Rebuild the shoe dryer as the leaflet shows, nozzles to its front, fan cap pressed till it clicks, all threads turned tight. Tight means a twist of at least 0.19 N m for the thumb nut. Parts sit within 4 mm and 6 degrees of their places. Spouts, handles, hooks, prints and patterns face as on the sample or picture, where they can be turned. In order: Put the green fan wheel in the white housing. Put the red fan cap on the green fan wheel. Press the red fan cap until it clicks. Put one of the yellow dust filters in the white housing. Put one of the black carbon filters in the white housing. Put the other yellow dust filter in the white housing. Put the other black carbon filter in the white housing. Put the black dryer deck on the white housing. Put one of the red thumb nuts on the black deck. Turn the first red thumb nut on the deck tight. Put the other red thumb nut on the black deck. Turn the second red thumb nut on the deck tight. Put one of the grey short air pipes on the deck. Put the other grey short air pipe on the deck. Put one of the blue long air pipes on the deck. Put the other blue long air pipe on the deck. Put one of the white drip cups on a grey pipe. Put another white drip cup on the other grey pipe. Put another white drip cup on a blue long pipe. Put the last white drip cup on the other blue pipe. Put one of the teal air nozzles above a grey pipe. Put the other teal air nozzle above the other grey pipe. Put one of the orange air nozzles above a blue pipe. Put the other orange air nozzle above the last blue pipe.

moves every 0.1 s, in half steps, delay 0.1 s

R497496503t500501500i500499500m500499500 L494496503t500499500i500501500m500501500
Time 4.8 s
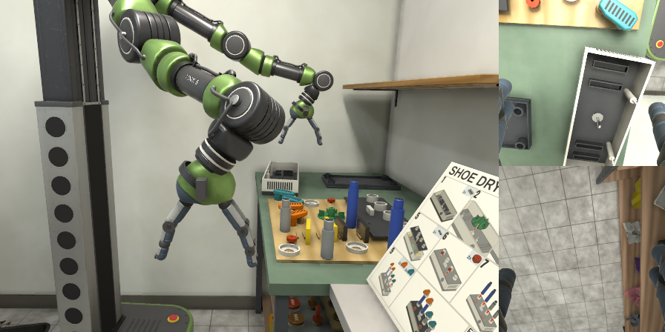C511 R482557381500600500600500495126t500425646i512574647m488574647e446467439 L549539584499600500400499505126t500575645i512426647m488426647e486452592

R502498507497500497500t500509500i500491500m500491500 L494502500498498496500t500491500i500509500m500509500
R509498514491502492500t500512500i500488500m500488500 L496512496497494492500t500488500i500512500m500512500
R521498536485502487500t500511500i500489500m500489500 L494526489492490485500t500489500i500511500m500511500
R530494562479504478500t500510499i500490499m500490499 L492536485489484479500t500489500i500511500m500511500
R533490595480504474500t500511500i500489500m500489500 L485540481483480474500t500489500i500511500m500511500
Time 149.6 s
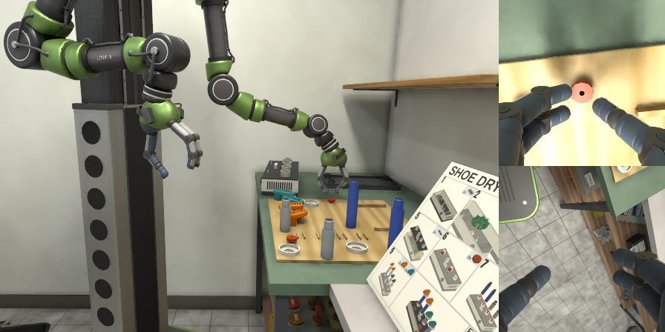C511 R461533435535593488588463469060t500461645i512538646m488538646e375470463 L575578554501600500598500479020t500519645i512482647m488482646e477492549

hold
L500500497t500505500i500495500m500495500
L501502496
L501512496
L500524497
L500534497
L499538499499500501500
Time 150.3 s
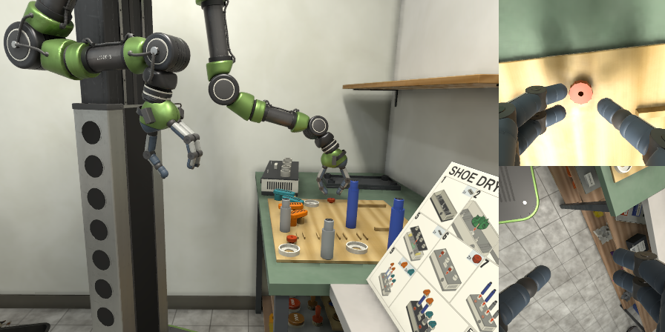C511 R461533435535593488588463469060t500461645i512538646m488538646e375470463 L575580553501600500598500479029t500524645i512477647m488477646e478492549

L500532500
L499524501
L500514500
hold
hold
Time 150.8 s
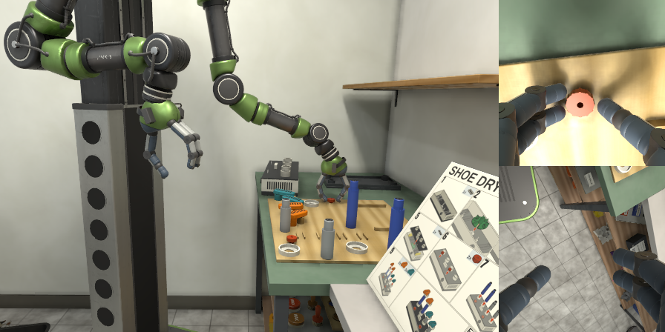C511 R461533435535593488588463469060t500461645i512538646m488538646e375470463 L575586553500600500598500479030t500524645i512477647m488477646e481491550

hold
hold
Lt500496500i500505500m500504500
hold
L497500500t500496500i500505500m500504500
Lt500496500i500506500m500504500
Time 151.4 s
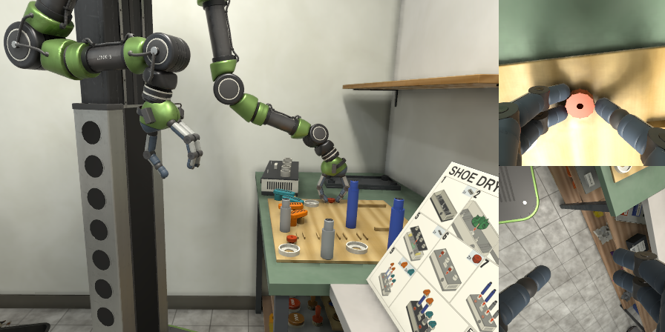C511 R461533435535593488588463469060t500461645i512538646m488538646e375470463 L575586553500600500598500479022t500520645i512481647m488480646e481491550

L499502501t500496500i500505500m500504500
L500498500t500501500i500502500m500504500
L500482500t500499500i500502499m500499500
L496462504t500496498i500504498m500502499
L484440526500492500500t500492498i500506498m500503499
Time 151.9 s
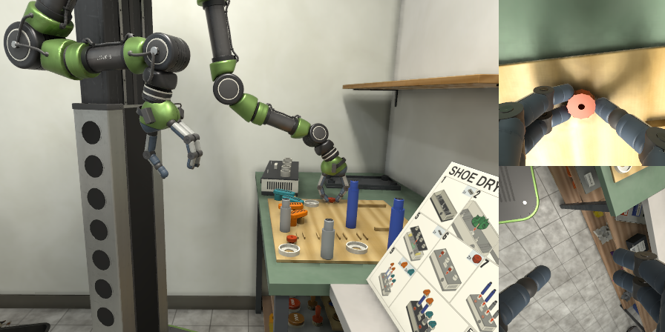C511 R461533435535593488588463469060t500461645i512538646m488538646e375470463 L575585553500600500598500479020t500520646i512484647m488482647e481491550

L468426555500482500500t500490497i500507498m500506498
L451422583500472500500m500506498
L441424600500468500500t500493497i500508497
L436430612500464500500m500507498
L434436616500460500500
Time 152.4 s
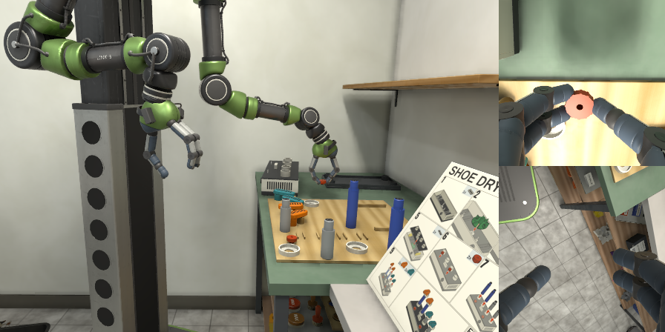C511 R461533435535593488588463469060t500461645i512538646m488538646e375470463 L566569569500600499600500496017t500517645i512484647m488483646e468492548

L435442619501458501500t500493498m500506498
L435446622501456501500
L433452623501454501500
L433456626501454501500
L434464629501454501500
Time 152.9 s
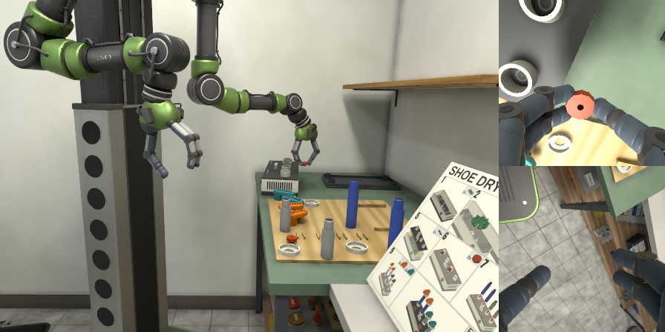C511 R461533435535593488588463469060t500461645i512538646m488538646e375470464 L552558594501600499596500527017t500518645i512485646m488483646e463492544

L435472630501454501500
L435484633501454501500
L435492633501454501500
L437504634501456501500
L435514633501458501500
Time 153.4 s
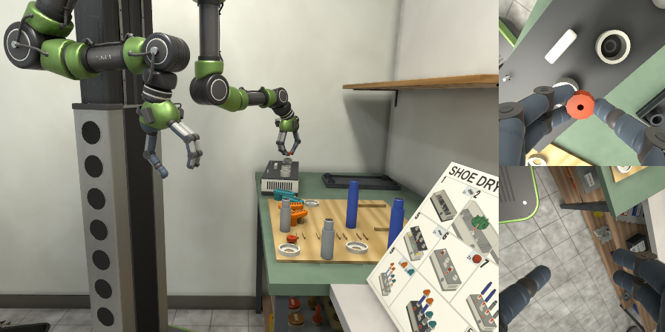C511 R461533435535593488588463469060t500461645i512538646m488538646e375470464 L539555621501600499582500557017t500518645i512485646m488483646e468492547

L441526627501462501500
L446536616501468501500
L463544582503478500500
L479546546503488500500
L491534516
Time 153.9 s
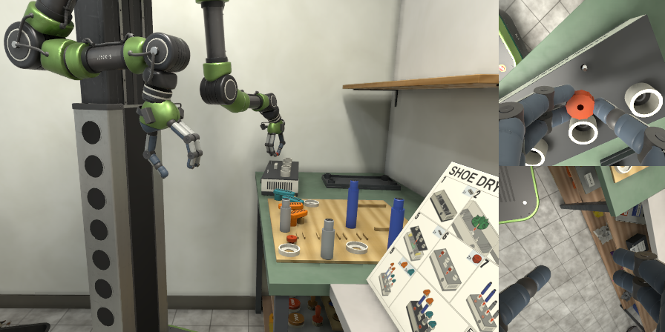C511 R461533435535593488588463469060t500461645i512538646m488538646e375470464 L529562642501600499569500572017t500518645i512485646m488483646e473492556

L496518504501498501500
hold
hold
hold
L493504505
L486508509499500501500
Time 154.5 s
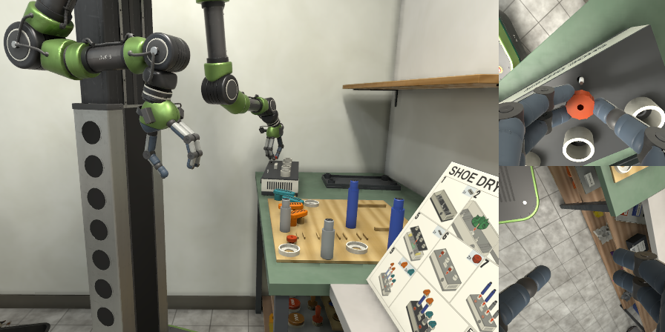C511 R461533435535593488588463469060t500461645i512538646m488538646e375470463 L529564643500600500568500573017t500518645i512485646m488483646e474492557

L482508514
L485506511
L490504508499500501500
L494504503
L497506500
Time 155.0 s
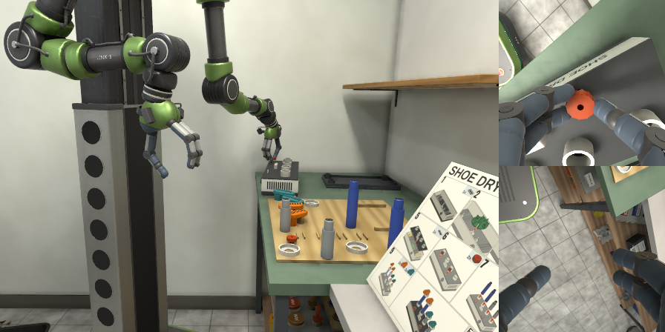C511 R461533435535593488588463469060t500461645i512538646m488538646e375470463 L526566645499600499568501573017t500518645i512485646m488483646e474491559

L499510499
L500514497
L501518499
hold
L499508499
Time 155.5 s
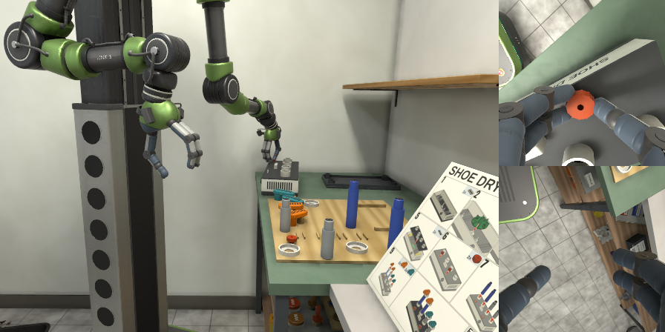C511 R461533435535593488588463469060t500461645i512538646m488538646e375470463 L526569645499600499568502573017t500518645i512485646m488484646e475491559

hold
hold
L503498500501514499500t500491497m500506498
L506496503503534497500t500488495i500509497m500508497
L509496502503568497500i500510497
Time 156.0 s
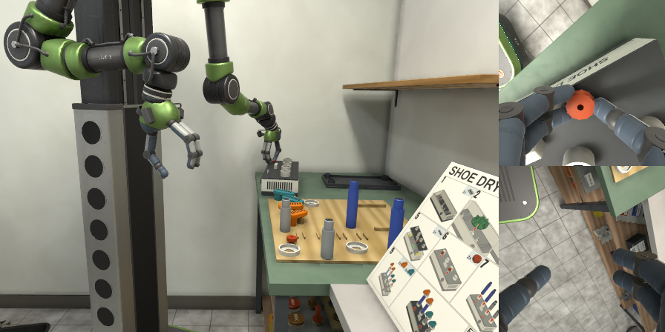C511 R461533435535593488588463469060t500461645i512538646m488538646e375470463 L526569645499600499571501571016t500518645i512484646m488484646e475491559

L507494501501598499500t500489496
L507494501501622499500i500511496m500509497
L506496500500634497500
L504496498500640497500
L503496497500642497500
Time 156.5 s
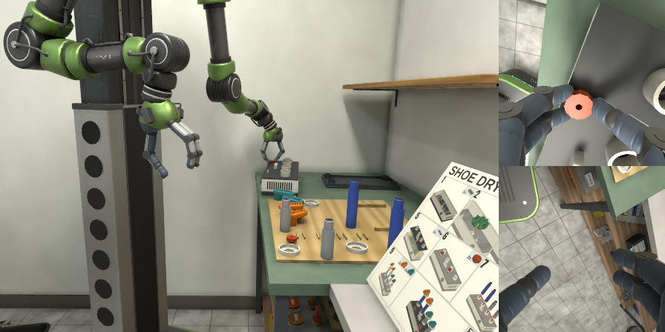C511 R460533435535593488588463469060t500461645i512538646m488538646e375470464 L527569645499600500600501505016t500516644i512484647m488483646e477490566

L503496497500644497500
L503496497499644499500
L501496496497644500500
L501496496497644500500
L501496496497644500500
